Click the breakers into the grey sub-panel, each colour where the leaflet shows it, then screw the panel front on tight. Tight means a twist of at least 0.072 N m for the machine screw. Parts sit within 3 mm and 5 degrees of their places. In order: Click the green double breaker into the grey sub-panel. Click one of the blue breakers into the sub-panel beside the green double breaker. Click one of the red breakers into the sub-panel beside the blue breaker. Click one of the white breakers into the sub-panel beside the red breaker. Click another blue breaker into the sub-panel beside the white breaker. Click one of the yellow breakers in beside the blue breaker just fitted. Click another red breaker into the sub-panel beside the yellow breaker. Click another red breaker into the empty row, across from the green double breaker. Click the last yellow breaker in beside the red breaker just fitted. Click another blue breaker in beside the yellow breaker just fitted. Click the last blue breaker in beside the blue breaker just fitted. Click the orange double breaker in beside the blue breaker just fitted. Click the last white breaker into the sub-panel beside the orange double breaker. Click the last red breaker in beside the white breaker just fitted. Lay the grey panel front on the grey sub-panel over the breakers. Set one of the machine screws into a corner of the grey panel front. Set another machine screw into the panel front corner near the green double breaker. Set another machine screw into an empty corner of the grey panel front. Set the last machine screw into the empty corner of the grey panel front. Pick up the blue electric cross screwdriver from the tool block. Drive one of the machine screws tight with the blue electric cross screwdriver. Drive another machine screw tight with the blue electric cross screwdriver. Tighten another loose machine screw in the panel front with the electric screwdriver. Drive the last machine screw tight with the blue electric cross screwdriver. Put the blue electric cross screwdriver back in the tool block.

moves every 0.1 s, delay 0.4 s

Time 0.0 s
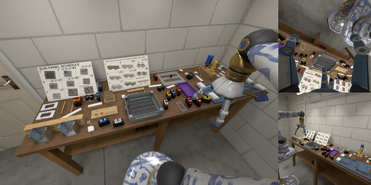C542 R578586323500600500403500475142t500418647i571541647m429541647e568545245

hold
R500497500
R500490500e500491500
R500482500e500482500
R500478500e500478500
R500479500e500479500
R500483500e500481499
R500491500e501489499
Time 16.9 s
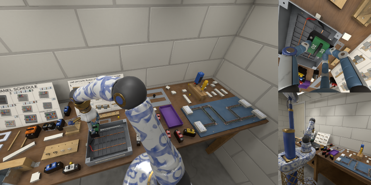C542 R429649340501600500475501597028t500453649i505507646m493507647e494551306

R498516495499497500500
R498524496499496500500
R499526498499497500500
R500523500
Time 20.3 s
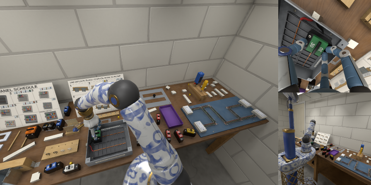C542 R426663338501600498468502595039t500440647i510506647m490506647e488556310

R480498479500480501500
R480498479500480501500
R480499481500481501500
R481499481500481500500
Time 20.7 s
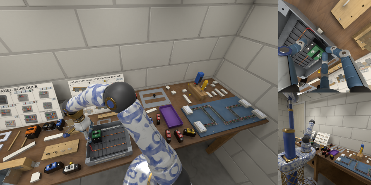C542 R417660329501600498446502584039t500440647i510506647m490506647e484558307

R482499482500481500500
R482499482500480501500
R483498482500480501500
R483498482500481501500
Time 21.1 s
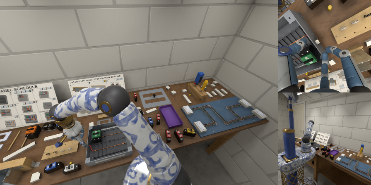C542 R409659321501600499424501565039t500440647i510506647m490506647e479561306

R482498482500481500500
R481498482501481500500
R481498481501481501500
R481499481500481501500
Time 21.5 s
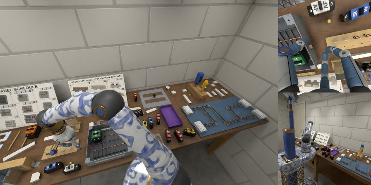C542 R401658313501600499408501539039t500440647i510506647m490506647e475564304

R481498481500480501500
R480498481500480500500
R480498479500481500500
R479498477500481501500
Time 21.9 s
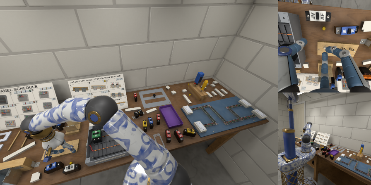C542 R393658305500600500401500512039t500440647i510506647m490506647e469569302

R477500476500481501500
R477504477500482500500
R481510482501487500500
R487514488501493501500
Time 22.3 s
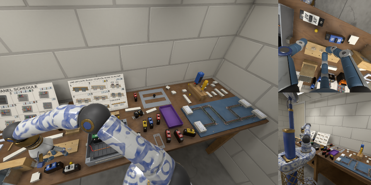C542 R385657296501600500402501483039t500440647i510506647m490506647e462575298

R494510494500497501500
hold
hold
hold
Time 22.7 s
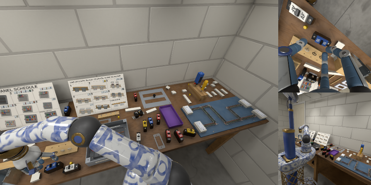C542 R376660288501600500408501461039t500440647i510506647m490506647e455584292

hold
R500507500
R501514501
R501516501500501500500
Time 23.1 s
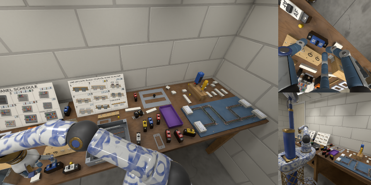C542 R375661287500600500409500459039t500440647i510506647m490506647e455585291

R501514500
R500511499
R500508500
R500504500
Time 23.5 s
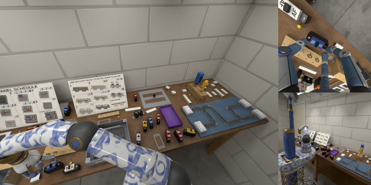C542 R375666287500600500408500460039t500440647i510506647m490506647e454586292

hold
Rm499500500
hold
Rt500513500i494496498
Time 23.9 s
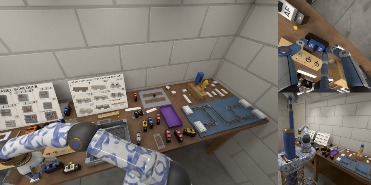C542 R375670287500600500408500460039t500440647i510506647m490506647e454588292

Rt500526501
Rt500525500i494496497m510494495
Rt500525498i495496497m511493495
Rt500529495i494489494
Rt500531493i491484491
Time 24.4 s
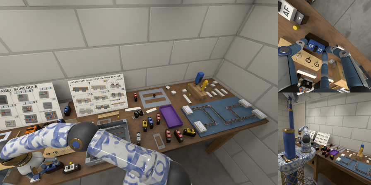C542 R375670287500600500408500460034t500446647i508505646m490506647e454587292

Ri490478488
Rm508488494
hold
hold
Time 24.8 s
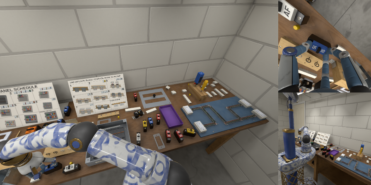C542 R375670287500600500408501460030t500456649i507510647m492510647e454588292

R501491501e503496504
R502478502e506490505
R507464506500503501500
R513458510500507500500
R520462516500513500500
R524471520499517500500
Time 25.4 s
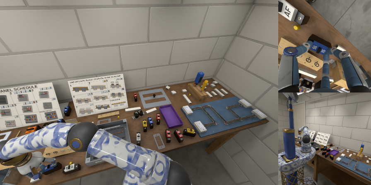C542 R376667287500600500408500460029t500456649i507509647m493510647e455586293

R526479522499519499500
R525484521500520499500
R524489520500520499500
R524492520499519499500
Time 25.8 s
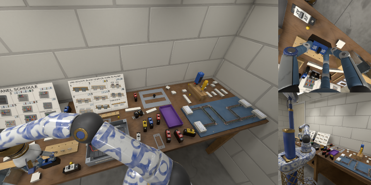C542 R382652292499600500404499473029t500456649i507509647m493510647e463573297

R524495520499519499500
R523497519500519500500
R523499518500520500500
R523500518500520499500
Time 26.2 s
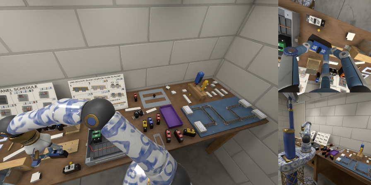C542 R392646301500600500400500502029t500456649i507509647m493510647e473563301

R522500519500519499500
R522500519500519499500
R522499519499519499500
R522500519499519499500
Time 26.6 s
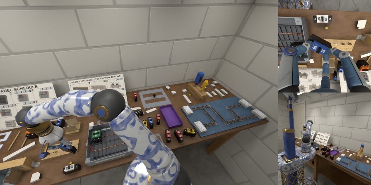C542 R402645309499600499405499531029t500456649i507509646m493510647e480557302

R523500519500519500500
R524500520500519500500
R524499519500520499500
R525499520500520499500
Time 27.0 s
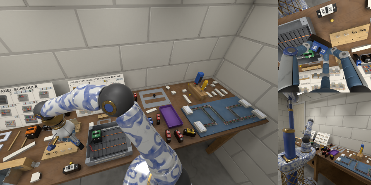C542 R411645317500600499418501557029t500456649i507509646m493510647e487553303

R525499520500519499500
R527500521500519499500
R528500523500519499500
R528500524500518500500
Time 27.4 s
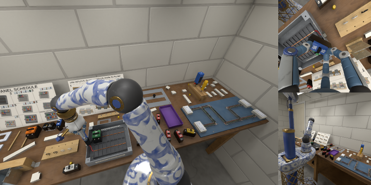C542 R421645325500600499438501578029t500456649i507509646m493510647e493549302

R525500521500514500500e513497505
R520501516500510499500
R511500509500505499500
hold
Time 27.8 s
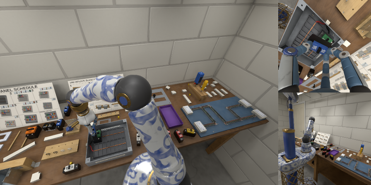C542 R433646335500600499462501593029t500456649i507509646m493510647e499546302

hold
hold
R500511499500501500500
R499522498
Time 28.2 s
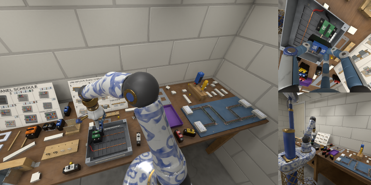C542 R440646341500600499474501597029t500456649i507509646m493510647e501546304

R498531499500501499500
R498533499501502499500
R497529499
R496522499
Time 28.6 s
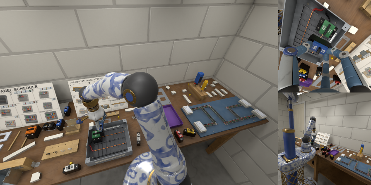C542 R439651340500600499475501597029t500456649i507509646m493510647e500547305

R497515499
R499510499
R500508499
R500508500
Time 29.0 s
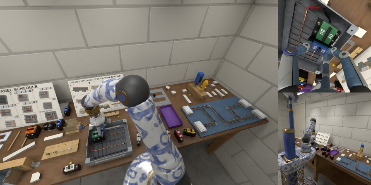C542 R438663340502600499477501597029t500456649i507509646m493510647e494552309

R500507500i496490497
R500506500i494484494
R499503503i492479491
R498500507i490478489
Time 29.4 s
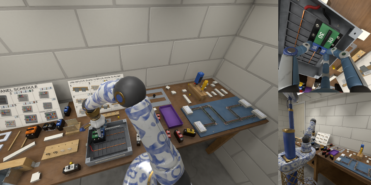C542 R437666340501600499477501597029t500456649i506509646m493510647e493553310

R498499507i490478488
Ri490478488m508491495
hold
hold
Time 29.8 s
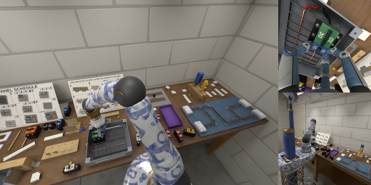C542 R437666341502600499477502597029t500455649i506508646m493509647e493554311

Rt500482499i503502500m494497500
Rt500470496i504503500m491495499
Rt500471495i505504500m489495498
Rt500479495i503503501m493498499
Rt500501500i499500500m499501500
Rt500509503m506504502
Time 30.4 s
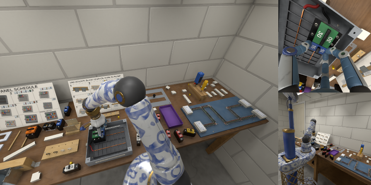C542 R437666342502600499477501597032t500447649i507506646m491506647e493554311

Rt500511503i498498500
Rt500509501
Rt500507500i501498500m503499499
Rt500506499i501498500m501499499
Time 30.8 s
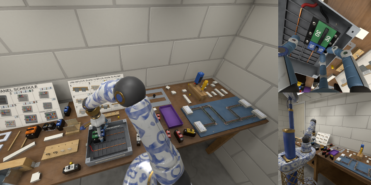C542 R437666342501600499477501597054t500425645i510509646m484504646e493554311

hold
Rt500502500
R501499500t500501500
R507493502
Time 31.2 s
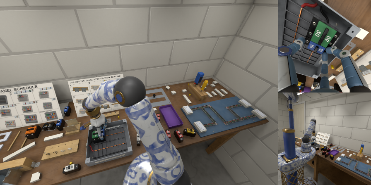C542 R437666342501600500477501597042t500437647i509507646m490506647e493554311

R516486505500501500500
R529486511500502500500
R541491516500503500500
R547494517499504500500
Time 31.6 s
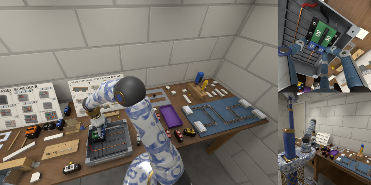C542 R438665342501600500477501597039t500440647i510506646m490506646e494553310

R549496515499504500500
R549497515500504500500
R549498516500505500500
R550498517500505499500
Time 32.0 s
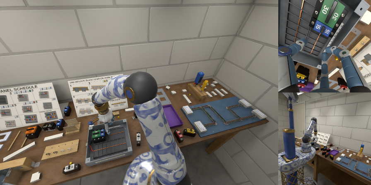C542 R454660348501600500481501598039t500440647i510506646m490506646e504547308

R551497517500505499500
R549497516500505500500
R548497517500506500500
R549497517500506499500
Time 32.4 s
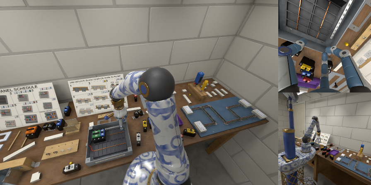C542 R475659355500600500488500599039t500440647i510506646m490506646e514544307

R550497517500505499500
R550497517500505500500
R549497517500505500500
R548497516500505500500
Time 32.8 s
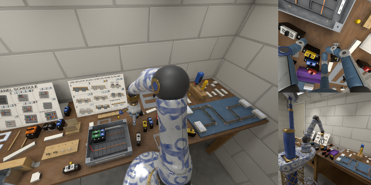C542 R496658362500600500496500600039t500440647i510506646m490506646e522542306

R548497515500504500500e520503505
R548500515500504499500e520505507
R545504515501503499500
R532510511501502499500
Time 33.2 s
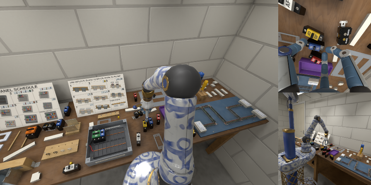C542 R517657370499600499503501600039t500440647i510506646m490506646e530543308

R518513507
R508510503
R502504501500500500500
R500500499
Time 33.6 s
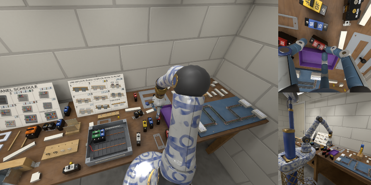C542 R535659375499600500507500600039t500440647i510506646m490506646e537545312

hold
hold
hold
R499508501
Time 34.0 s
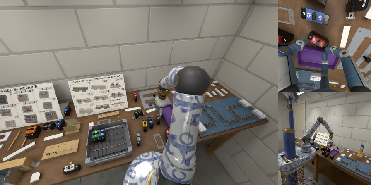C542 R537661376499600500508500600039t500440647i510506646m490506646e538547314

R498516502
R498518502
R499516500
R500512500
R500508500
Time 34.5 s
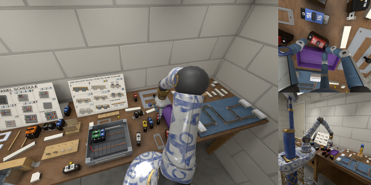C542 R537665377499600500508500600039t500440647i510506646m490506646e538548316

R500504501
Ri501500501
Rm500501501
Ri502501502m499502502
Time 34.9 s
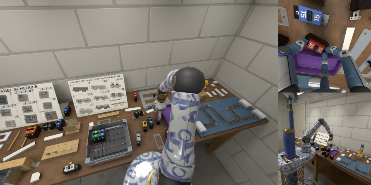C542 R537670377500600500508500600039t500440647i510506646m490506646e538550319

Rt500513500i494497499m508497499
Rt500525501i489494496m512495497
Rt500525501i487493495m513495496
Rt500526498i489494494m514493492
Rt500530495i494496496m507495495
Rt500531493i493493493m503495496
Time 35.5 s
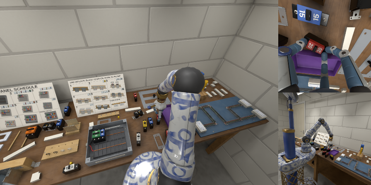C542 R537670377500600500508500600033t500444647i508504646m492505646e538550319

Ri493490493m502493495
Ri492484491m502487494
Ri490478488m504481492
Rm508479489
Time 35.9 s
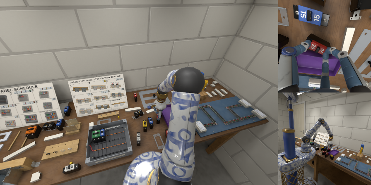C542 R537670377499600499508501600028t500453649i507508647m495508647e538550319

Ri490478488m510478488
hold
hold
R500492499
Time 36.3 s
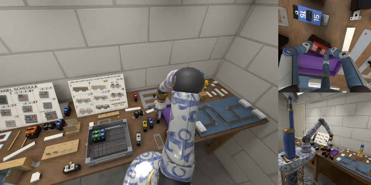C542 R537670377499600499508501600028t500455648i506508646m493508646e538551319

R498481498
R492467495
R484459493501499499500
R474459491500498499500
